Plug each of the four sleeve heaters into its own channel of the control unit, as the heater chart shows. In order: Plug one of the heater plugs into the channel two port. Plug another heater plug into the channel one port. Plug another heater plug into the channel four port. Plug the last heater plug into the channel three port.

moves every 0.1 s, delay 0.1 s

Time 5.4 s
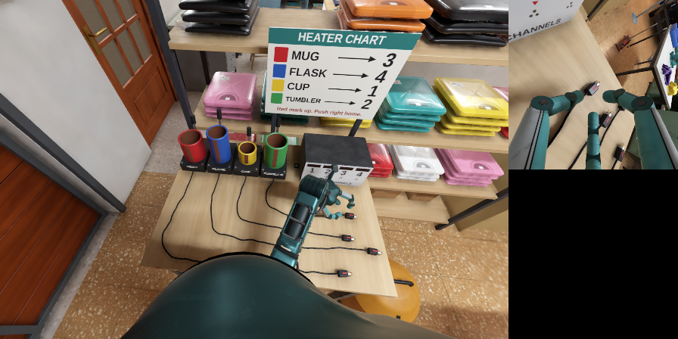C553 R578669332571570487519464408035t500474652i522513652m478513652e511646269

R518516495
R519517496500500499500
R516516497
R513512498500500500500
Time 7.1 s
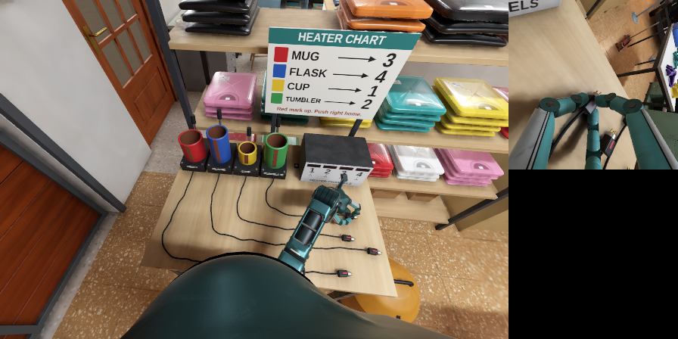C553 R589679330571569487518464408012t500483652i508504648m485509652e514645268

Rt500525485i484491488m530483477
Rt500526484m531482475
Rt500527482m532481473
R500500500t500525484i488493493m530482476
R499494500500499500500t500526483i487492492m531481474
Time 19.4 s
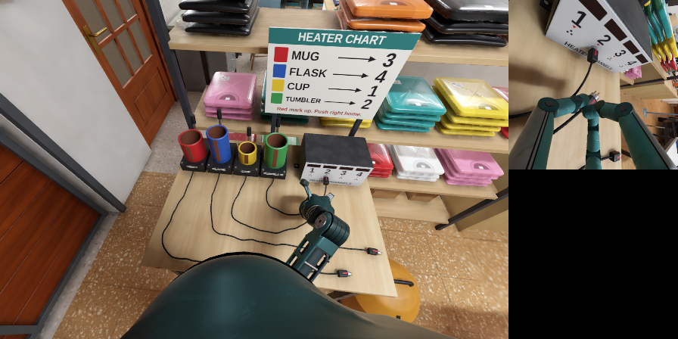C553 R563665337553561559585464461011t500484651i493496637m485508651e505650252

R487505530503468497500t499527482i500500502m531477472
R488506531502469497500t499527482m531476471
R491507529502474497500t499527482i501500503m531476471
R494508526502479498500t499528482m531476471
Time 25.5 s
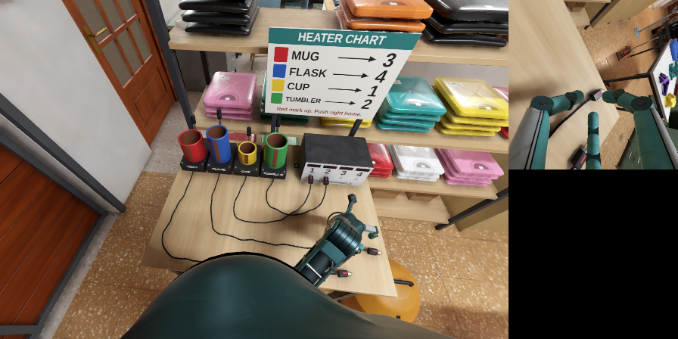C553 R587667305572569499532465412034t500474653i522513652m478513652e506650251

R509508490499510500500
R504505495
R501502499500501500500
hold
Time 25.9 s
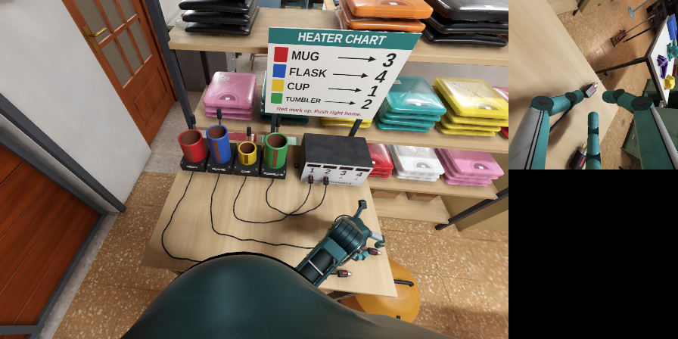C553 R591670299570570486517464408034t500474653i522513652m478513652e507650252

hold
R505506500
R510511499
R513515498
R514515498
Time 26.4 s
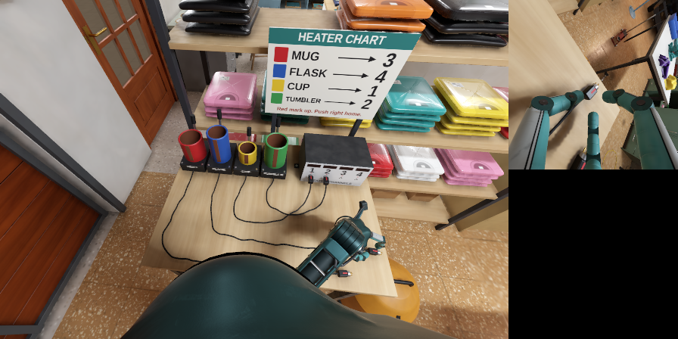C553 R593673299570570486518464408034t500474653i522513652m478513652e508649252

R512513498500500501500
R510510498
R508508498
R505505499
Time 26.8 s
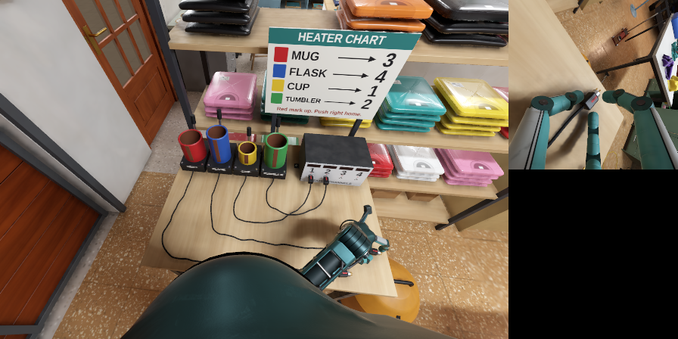C553 R598677298570570486518464408034t500474653i522513652m478513652e510649253

R502502500
hold
hold
Rt500505500i496498500m504497500
Rt500511500i491495500m509495500
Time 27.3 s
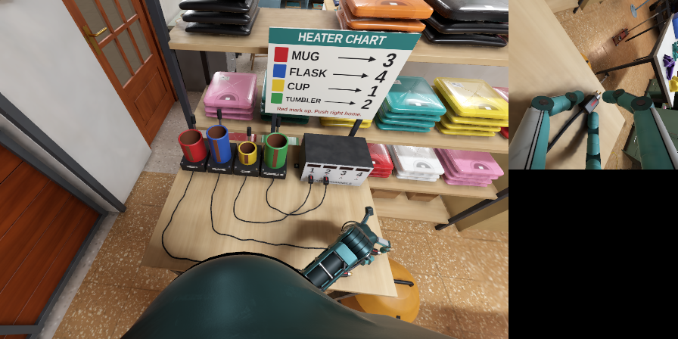C553 R599679298570570486518465408034t500475652i522513652m478513652e510649253

Rt500512500i491495500m510494500
Rt500503498i496498498m505497498
R500500500t500511493i486492491m516491490
Rt500522486i476486482m528484479
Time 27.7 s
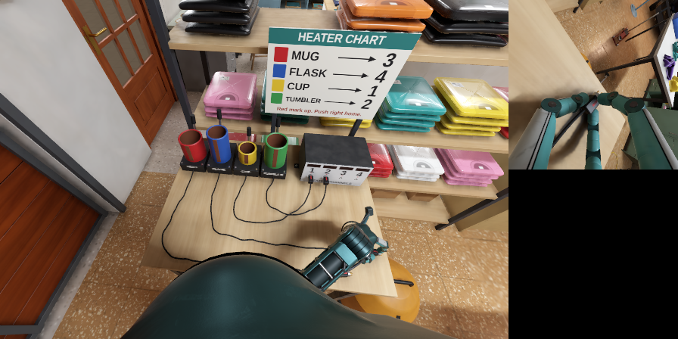C553 R599679298570571486518464408018t500483653i514508652m483510653e510649253

Rt500528482i472484476m533481473
Ri479488483
Ri481489486m533481473
Ri483490488
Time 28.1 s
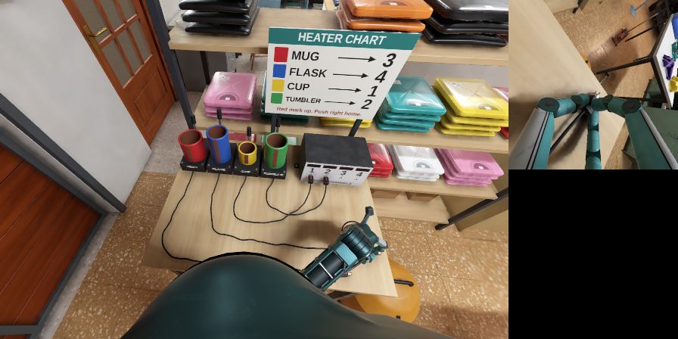C553 R600679298570570486518464408009t500484651i505503644m485509651e510649253

Rm533480473
hold
Rt500527483i484491489m532480473
R500498500500499500500m532479473
R500492501500498500500m532479472
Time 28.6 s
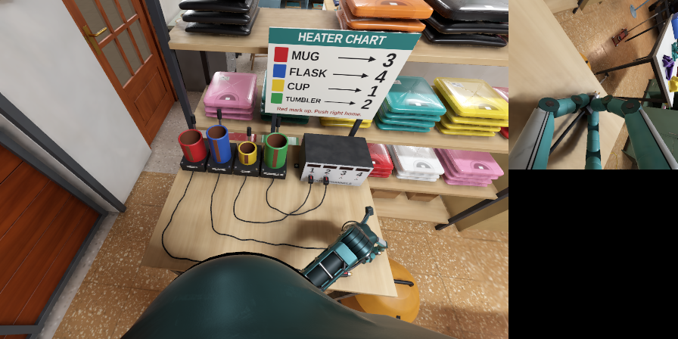C553 R600679298570570486518464408008t500484651i504502644m485509651e510649253

R500483506500495500500t500525484i487492491m530480475
R500476513501490499500t499519489i494496497m523483482
R500475520501485498500i495496497m523483482
R500479525502479497500t499519489m523482482
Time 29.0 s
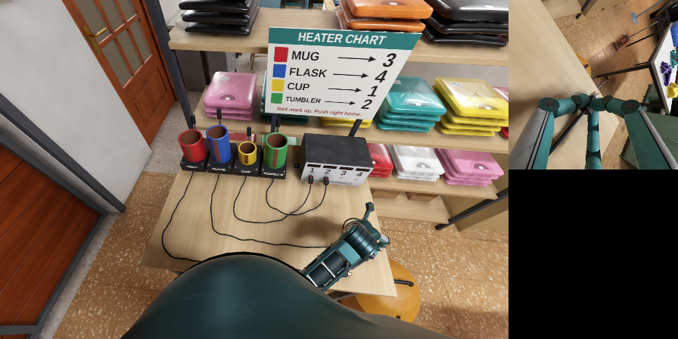C553 R599674300571570490522464409008t500484651i504502645m485509651e512649254

R500484529502473497500t499521488i493495496m525481481
R500489530503469497500t499521488m524481481
R500493531503468497500t499524486i490493494m527479477
R501496532503467497500t499526483i487492490m530477473
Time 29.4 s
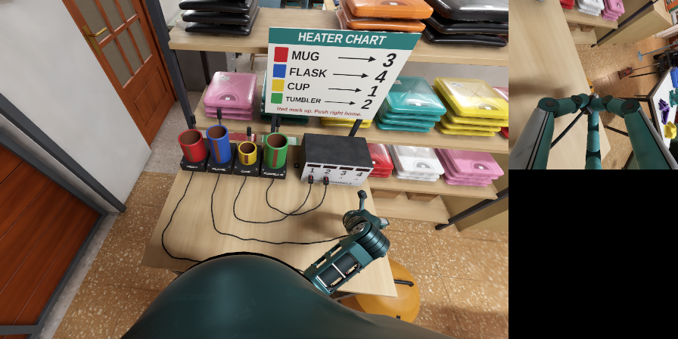C553 R600666313572567520553465423009t500484651i504502645m485509651e516648255

R502498533503467496500t499528482i486491489m531476471
R502500533503466496500t499528482i486491490m531476471
R502502533503466497500t499528482i486491490m531476471
R502503533502467497500t499528482i487492491m531476471
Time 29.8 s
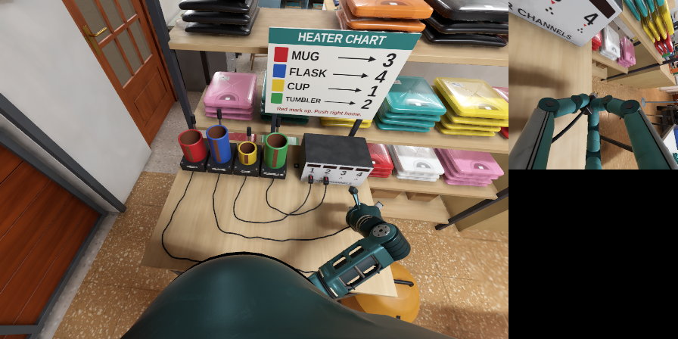C553 R600665325561562550578465449008t500484651i504502645m485509651e525644259

R503505534502468496500t499528482i487492491m531476471
R503506534502468496500t499528482i487492491m531476471
R503507532502472497500t499528481i488492491m531475470
R502507528502478498500t499528481i488492491m531475470
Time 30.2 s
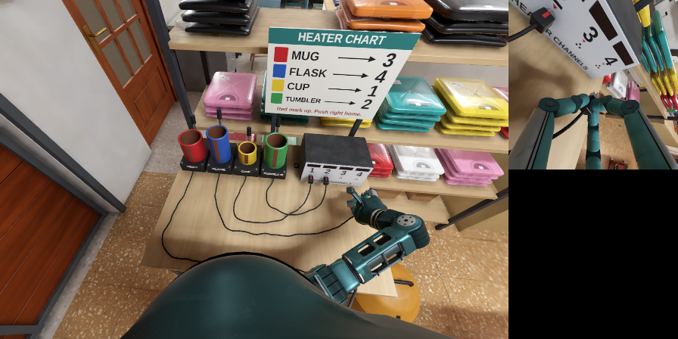C553 R600667342530557577592461493008t500484651i504502645m485509651e541635266

R502507522501484499500t499528482m531475470
R501506515500489499500t499528481i488492492m531475470
R500504508500494499500t499528481i489492492m532475469
R499502503t499527483i492494495m529476473
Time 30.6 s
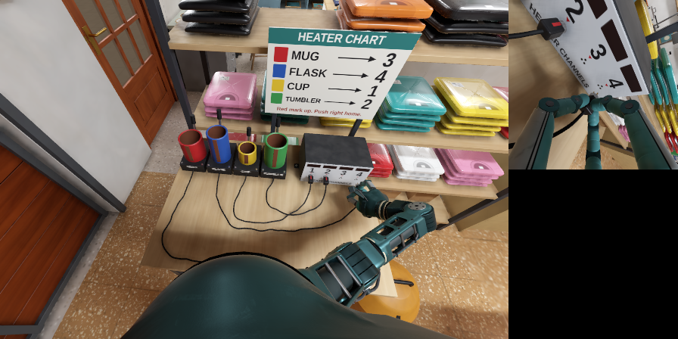C553 R601669352511554583590458515008t500484651i504502645m485509651e553623274

Rt499521488i499498500m523478480
Rt499521488i500499501m523478480
Rt499521488i500499501m523478480
R501499501502501500500t499522487i499498500m523478479
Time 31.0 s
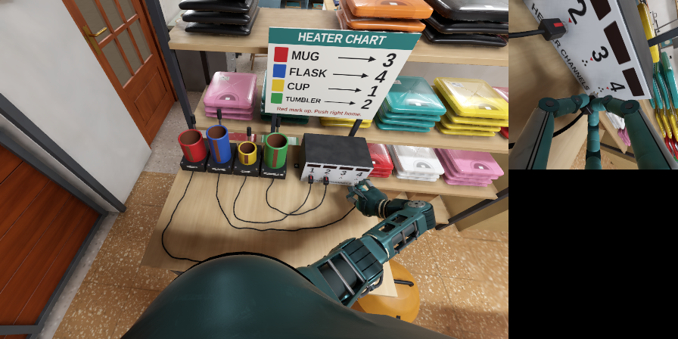C553 R600670353510554583589458517009t500484651i504502646m485509651e554622275

R501499503505502499500t499522487i498498499m523478479
R501499504505502499500t499522487i498498498m523478479
R500499504t499522488i498498499m523477480
R501499505501500500500t499522487i498498499m523477479
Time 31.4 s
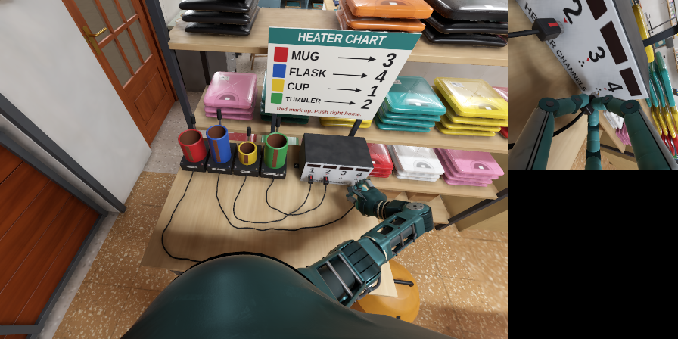C553 R601670354512550586589456513009t500484651i505503647m485509651e553623275

R501500505t498522487i498498499m523477479
R501500505t498522487i499498499m523477479
R500500504t498522487i499498499m523477479
R500499505t498522487i499498500m523477480
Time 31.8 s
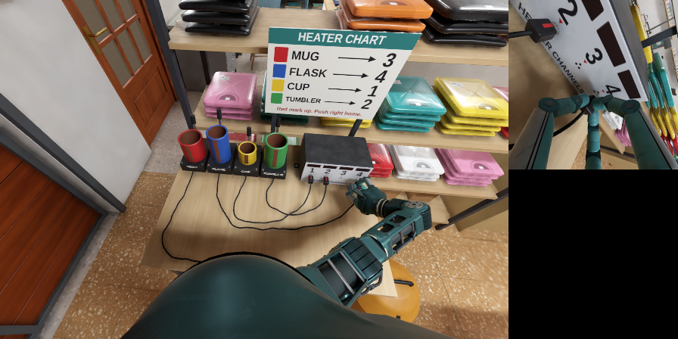C553 R601670356512550586589457513009t500484651i505503647m485509651e554621276

R501499508t498525485i496496498m526475476
R502499510t498527482i492494495m529474472
R502499511t498530480i489492492m531473468
R502499512t498528482i490493492m531473468
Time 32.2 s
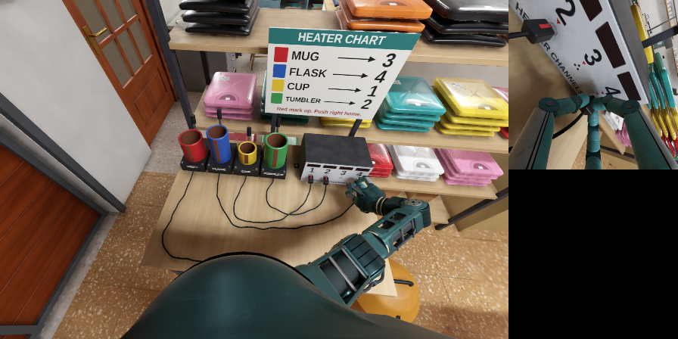C553 R601670357511550586589457513009t500484651i505503647m485509651e555620278

R502500512t498527483i490493493m529474471
Rt498527483i491493493m529473472
Rt498527483i491493494m529473472
R501500506t500526484i479488481m532481475
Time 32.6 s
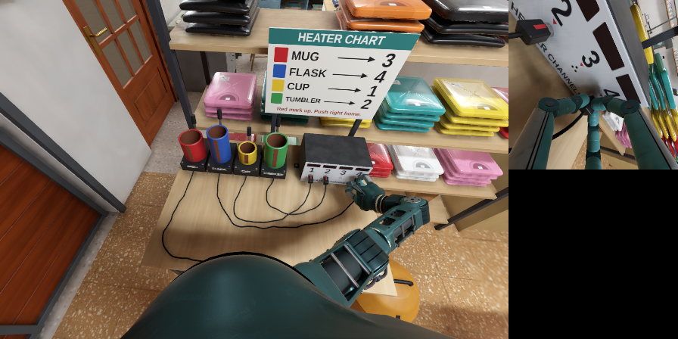C553 R602670359511550586589457514009t500484651i505503646m485508650e556618280

R501499503
R500499500
R500500499i481489483m533481474
R500500498
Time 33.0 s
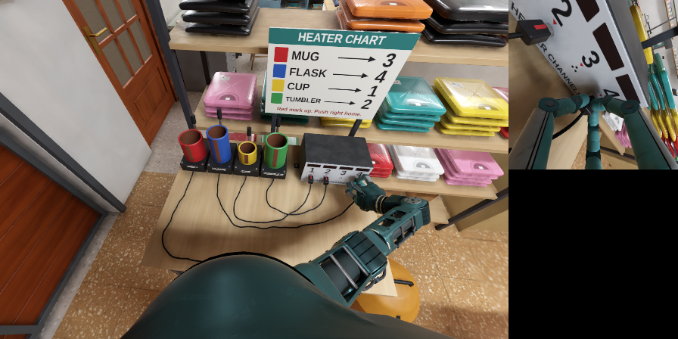C553 R601669358511550586589457513008t500484651i504502646m485509651e555619278

hold
Rt500521488i487492489m528484480
Ri487493490m527484480
Rt500520489i488493491m526485481
Rt500511495i494496496m514492492
Rt500501500i499500500m501500500
Rt500499500i501500500m499500500
Rt500499499i502501500m499501500
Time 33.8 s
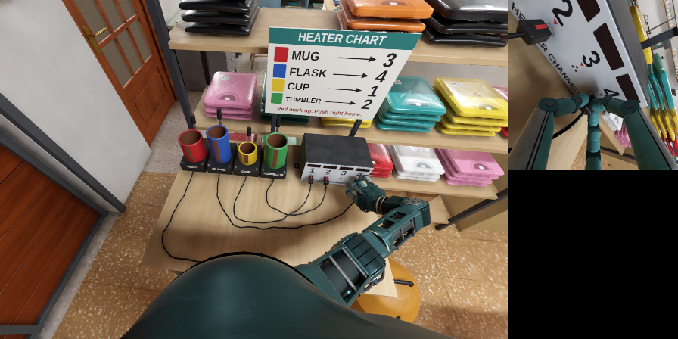C553 R601669358512549586589456513010t500483652i504502646m484509652e555620277

R500499497t500499499i503502500m499501499
R499497494t500498499i503502500m498501499
R496494488500502500500t500494500i510506503m495503500
R492493481500506501500t500493501i512507505
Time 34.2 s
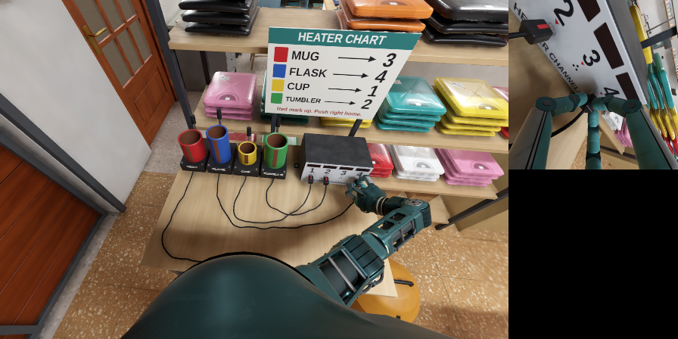C553 R601669356512550586589456513015t500480651i506504646m482510651e554621276

R487492472499510502500t500496501i512507505m497502501
R482493466498514502500i508505504
R477494461498518502500i505503503
R473495455497523504500i503502501
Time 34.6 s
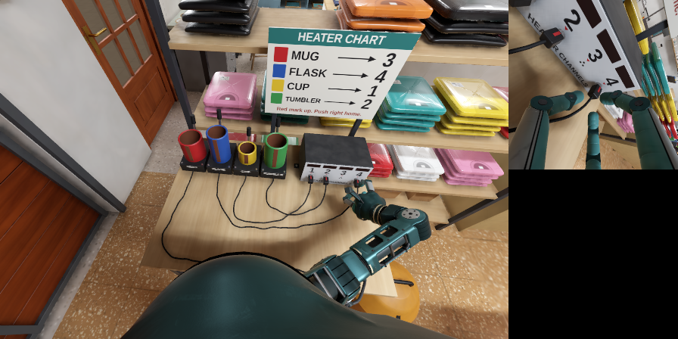C553 R598666348520551584591458504031t500474652i518510650m478513652e542634268

R470496450497526505500
R468497448497528504500i501501500
R467499447496529504500
R468500447496529505500
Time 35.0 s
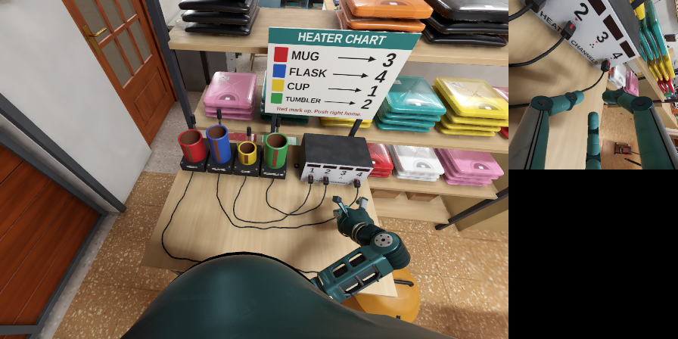C553 R585664326546557568588463472034t500475652i522513652m478513652e519647254

R469502448496529505500
R469503449496530504500
R470504451496529504500
R473505455496529504500
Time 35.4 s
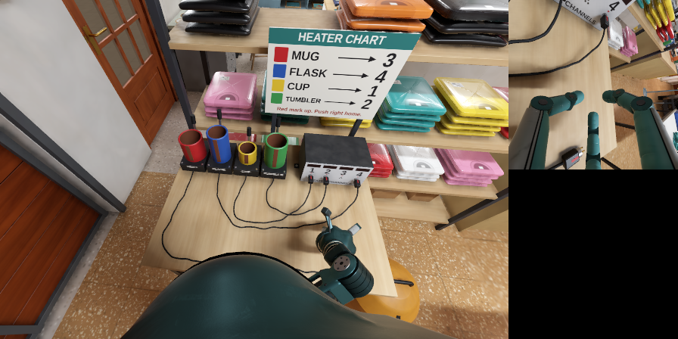C553 R573665303565564541572466440034t500475652i522513652m478513652e495650243

R478505462496527504500
R483506469497523503500
R487507475498519503500
R492508482498513502500
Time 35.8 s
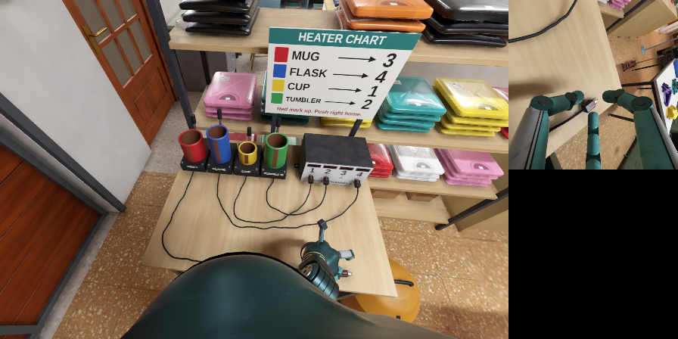C553 R563667286571569511547465419034t500475652i522513652m478513652e480648233

R496507489498508501500
R498505495499504501500
hold
R500501500
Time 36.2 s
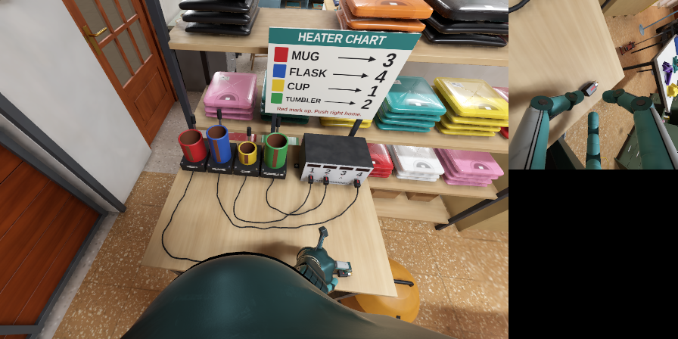C553 R561670281570571500536464414034t500475652i522513652m478513652e477646229

hold
R501501500
R506506501
R511511502
R515515503
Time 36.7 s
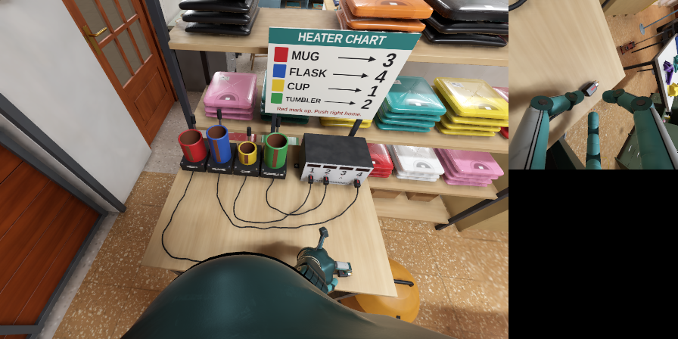C553 R562671281570571500536465414034t500475652i522513652m478513652e477646230

R516515502500499499500
R514514501
R510511500
R507507500
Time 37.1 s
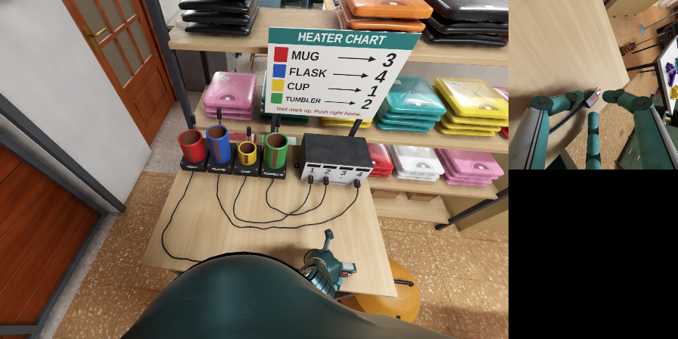C553 R567676281570571501537464414034t500475652i522513652m478513652e479647233

R505505500
hold
hold
Rt500499500
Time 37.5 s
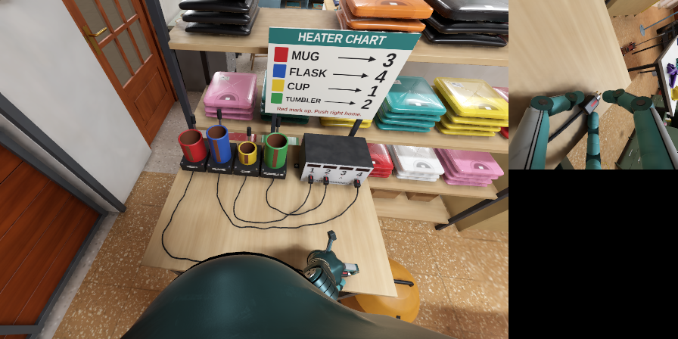C553 R570679281571571501537464414034t500475652i522513652m478513652e480648234

Rt500505500i495497500m504497500
Rt500510500i490494500m509495500
Rt500510501i490494500m510494500
Rt500502499i495497498m505497498
Rt500511493i485491490m516491490
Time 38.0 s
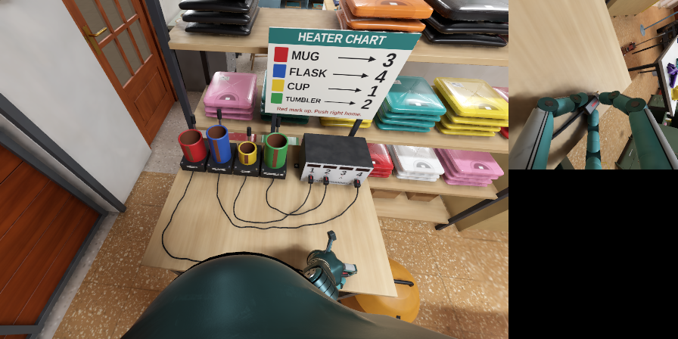C553 R570679281570571501537464414021t500481652i516509653m483510652e480648234

Rt500522486i475486480m528484479
Rt500528483i472484476m532481474
Ri478487482
Ri481489485m532481473
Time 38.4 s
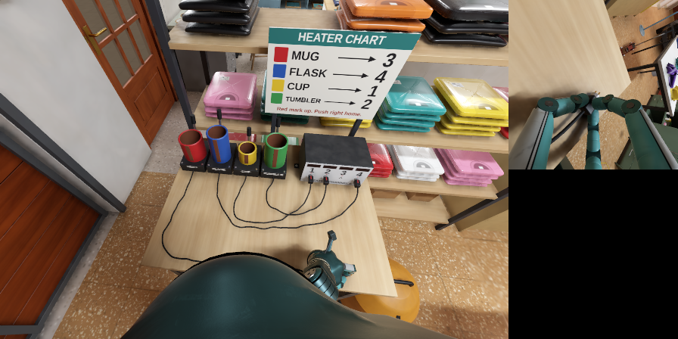C553 R570679281571571501537464414010t500483651i506503646m485509651e480648234

Rt500526483i482489486m532481473
Ri482490487m532480473
hold
Rm532480473
R500498501i483490488m532479473
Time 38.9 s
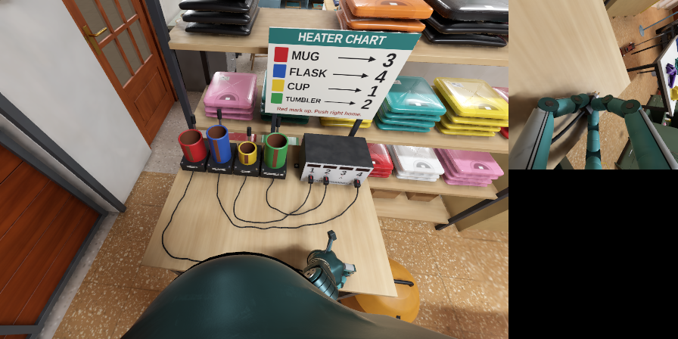C553 R570679281571570501536464414009t500484651i505503645m485508651e480648234

R500492502500498501500m532479472
R502483509501495500500m532479472
R505476517501491499500t500521488i490494494m526482480
R508476529502486498500t499519490i494496497m523483483
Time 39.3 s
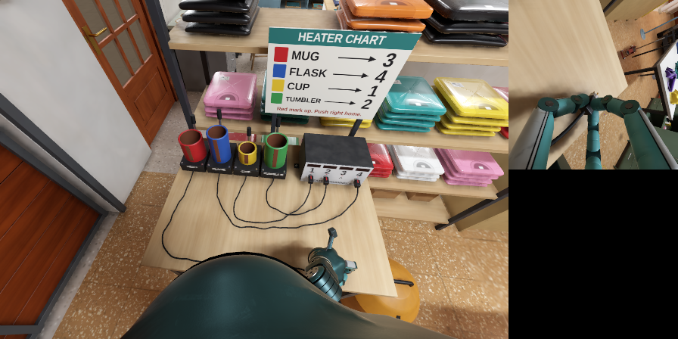C553 R570674284571571505540465416008t500484651i504502646m485508651e481648235

R510479538502481498500m523483482
R511484545503477498500t499519489i494496496m523482482
R512489548503473497500t499521488i492495495m524481481
R512493548504471497500t499519489i494496497m522482482
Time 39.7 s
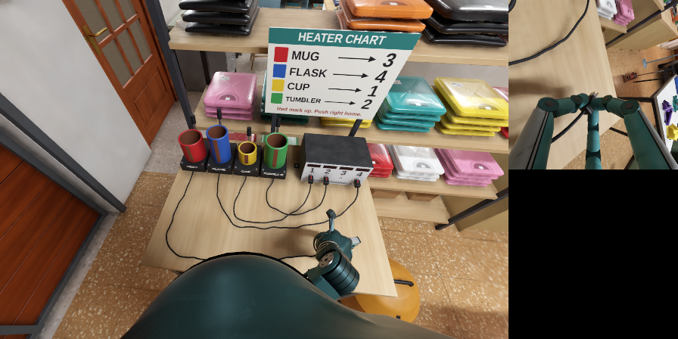C553 R574666300569568527561466429009t500483651i504502646m485509651e493650241

R512496548504470497500t499522487i491494494m525480479
R513498549504471497500t499525485i488492492m528478475
R513500549504471496500t499527482i485491489m531476471
R512502549503471496500t499527482i486491489m531476471
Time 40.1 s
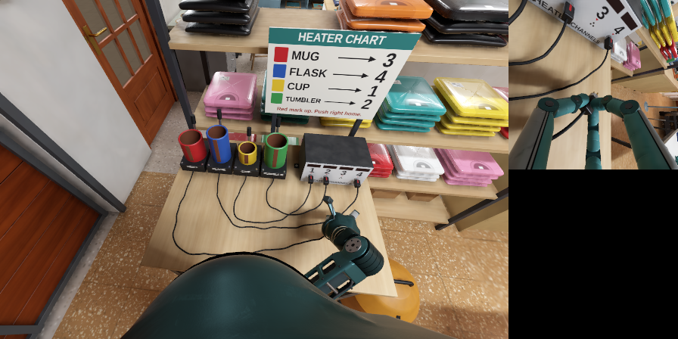C553 R579665321554562556584465458008t500483651i504502646m485508651e508650250

R512504549503471497500t499527482i486491490m531476471
R512505547503471497500t499527482i487491490m531476471
R511506542503473497500t499527482m531476471
R509507536503476497500t499528482i487492491m531476471
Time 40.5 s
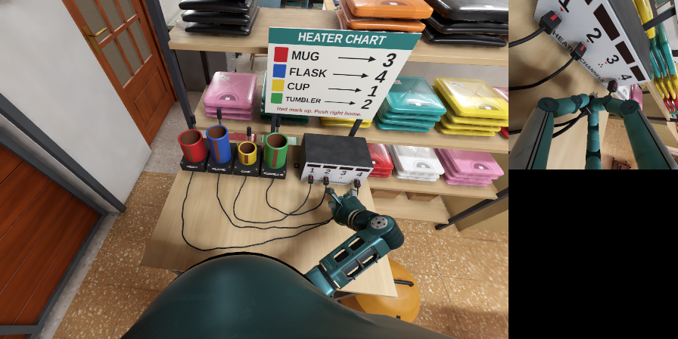C553 R584667342530557576592461493008t500484651i504502646m485508651e526644261

R506507529502481498500t499528481i488492491m531476470
R503506521501486499500t499528481i488492491m531475470
R501504514501492499500t499528481i488492492m531475470
R501503508500496499500t499528481i489492492m531475470
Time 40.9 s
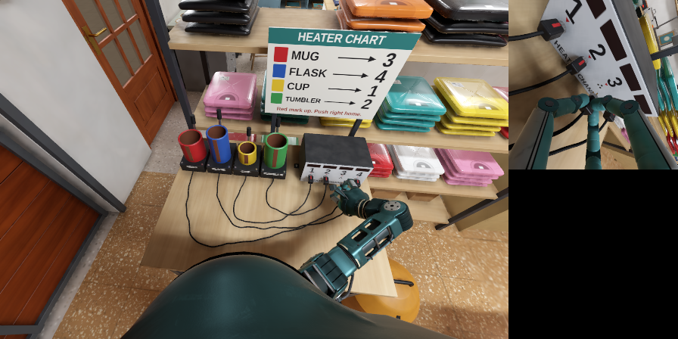C553 R586669352512554583590459513008t500484651i504502646m485508651e539635271

Rt499522486i496497498m525477477
R500500500500500500500t499520488i500499500m523479480
Rt499521488i500499501m523478480
Rt499521487i500499500m523478479
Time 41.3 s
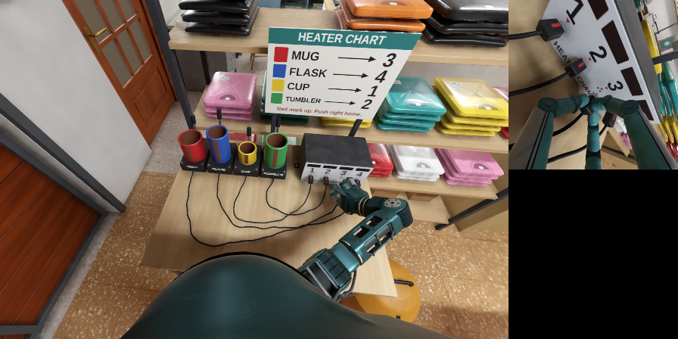C553 R586670355510554584589458516009t500483651i505503647m485508651e541633273

Rt499521487i499498500m523478479
R500500501502500500500t499521487i499498499m523478479
R501500503504501499500t499522487i499498499m523478479
R501500504504501498500t499522487i499498499m523478479
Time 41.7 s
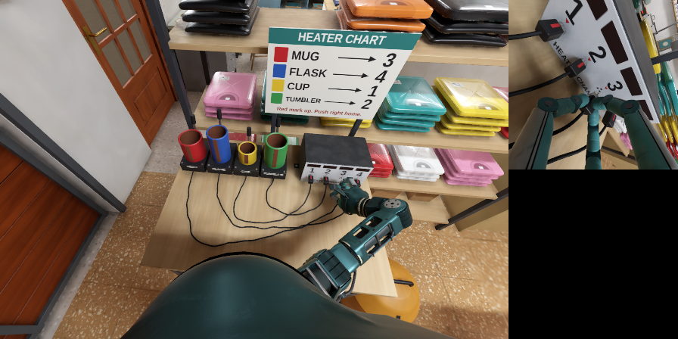C553 R586670355510552585589458516010t500483650i506503648m485508651e541633272

R500500505t499522487i499498500m523478480
R500499505501500500500t499522487i499498500m523477479
R500500505t499523486i498497499m524477478
R500500504t499524485i497497498m525476477
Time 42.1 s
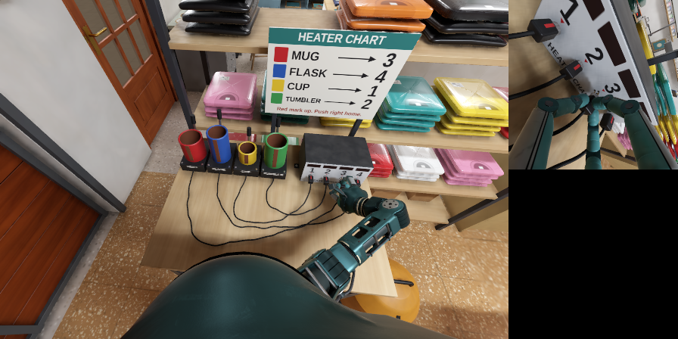C553 R586669357511550586589457513010t500484650i506503648m485508651e541633273

R501500504t499524485i496496498m525476477
R501499506t499525484i496496497m526476475
R501499508t499527483i494495496m528475473
R501499510t499528481i490493493m531473469
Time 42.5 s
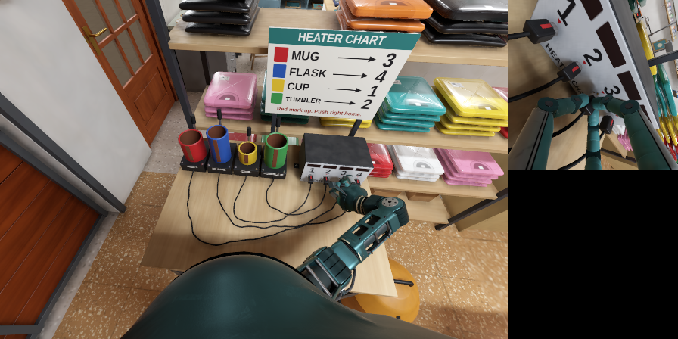C553 R586670359511550586589457514009t500484650i505503648m485508651e541632274

R502500511t498527482i490493493m530473469
R502500511t498527483i491493494m529474471
R502500511t498527483i491493494m529474471
Rt498527482i492493494m529474471
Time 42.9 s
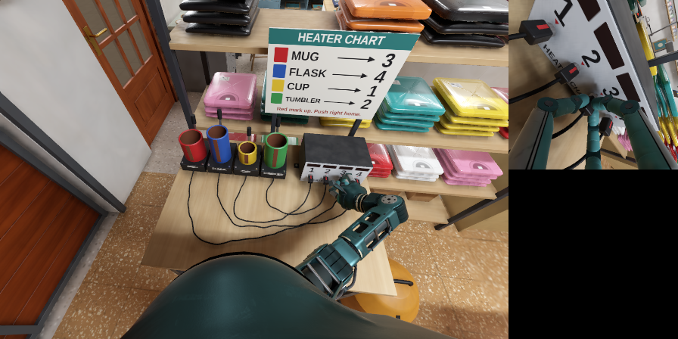C553 R587670361511550586589457514009t500484650i505503647m486508650e542631276

Rt498527482i492493494m529473471
R501500505t498527483i492494495m529473471
R501500502t498527483i492494495m529473471
R500500500t498527483i492494495m529473471
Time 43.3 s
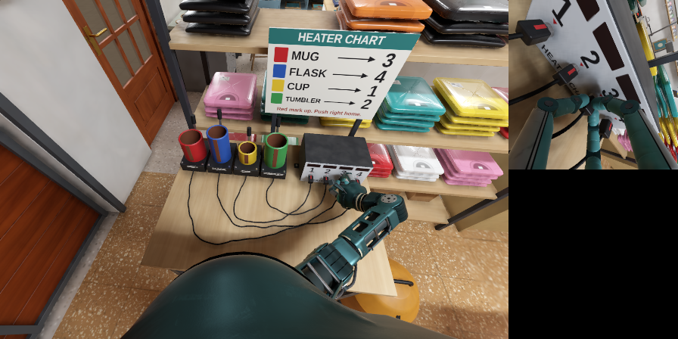C553 R587670361511550586589457514009t500484650i505503648m486508650e542631276

R500500498t498527483i492494495m529473471
Rt498527483i492494495m529473471
Rt498527483i493494495m529473471
Rt498527483i493494495m529473471
Rt498527483i493494495m529473471
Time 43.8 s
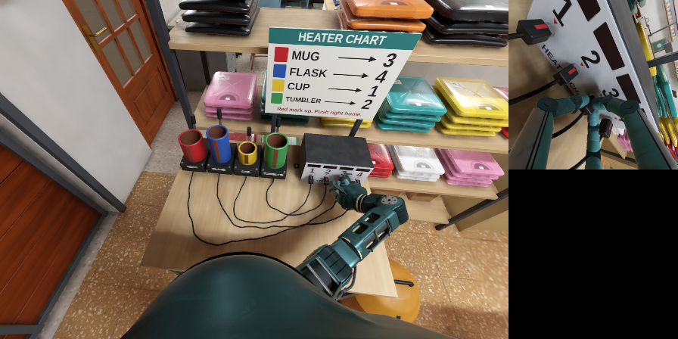C553 R587670360511550586589457514009t500484650i505503648m486508650e542632274

Rt498525485i494494496m529476473
Rt499512494i497497498m514488491
R500499499t500499500i501500500m500500501
Rm499500500
R500500498t500499499i502501500m499501499
R500499496t500499499i503502500m499501499
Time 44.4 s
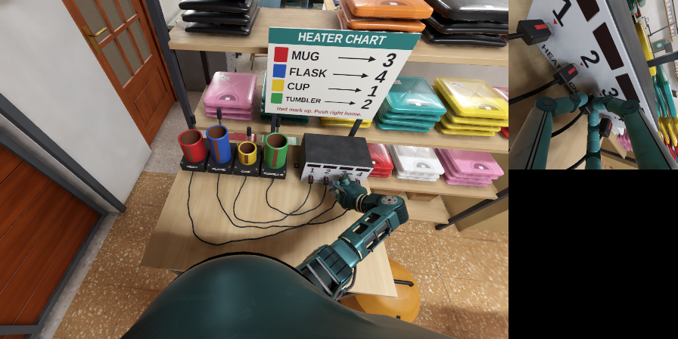C553 R587669360511550586589457514013t500481651i506503648m484509652e542632275

R499496494t500497499i504502500m497501499
R499491489t500494501i512507503m495503501
R498486485t500493502i512507504
R497481479502500499500t500496502i511506504
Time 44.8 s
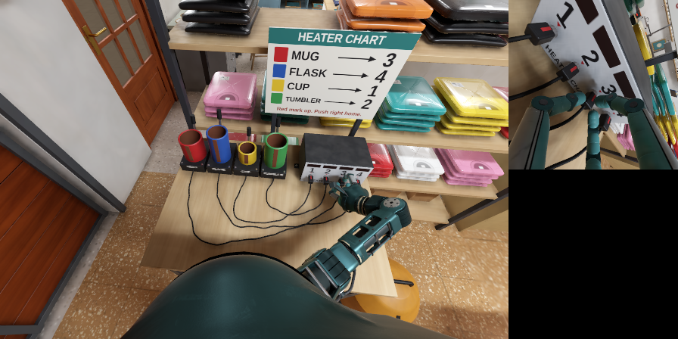C553 R586667356511550586589457514024t500476651i513507649m480511651e541633273

R497478474505500499500t500498501i508504502m497502501
R497474470509500499500t500494501i510506501m493504501
R497472468512500499500t500488500i513507500m489507500
R496473469513499499500t500485500i514508500m487508500
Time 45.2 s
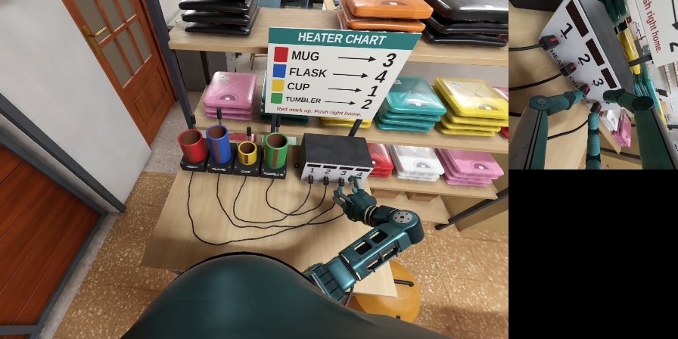C553 R585659347512544589589455510037t500472652i523513652m477514652e537638266

R497475473512499499500
R497478477510500499500t500495500
R498481480508500499500
R498484483507500499500
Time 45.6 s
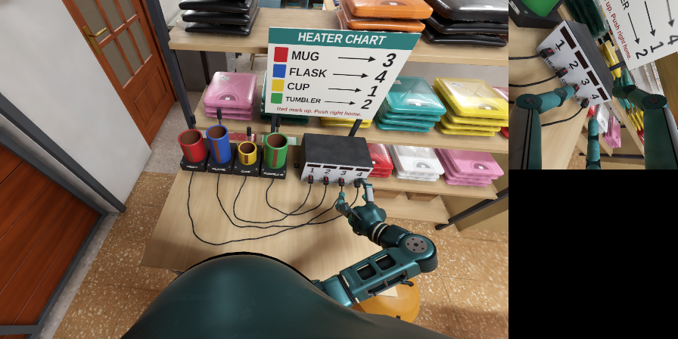C553 R584647334513528595588452502067t500458652i536521652m464521652e533642258

R498487486505500500500
R499492491503500500500
R500496496
hold
